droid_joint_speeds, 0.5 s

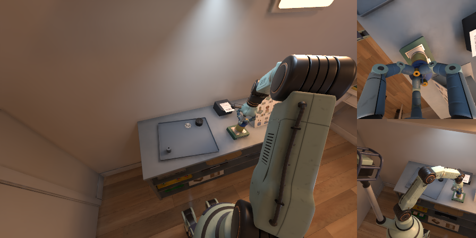R joints 40 33 90 7 50 15, 408 -352 932, 0 -1 -100, 51 -86 1, 13, tips 0 -14 131, 13 7 132, -13 7 131. Torso joints 268. Base. Camera 48 187 1515, 64 -20 -74, -30 -95 0

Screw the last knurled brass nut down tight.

[0.00, 0.00, 0.00, -0.01, 0.00, 1.39, 1.00, 0.000, 0.019, -0.016, -0.033, -0.017, -0.025, 0.024, -0.016, -0.025, 0.000, 0.000, 0.000, 0.000]
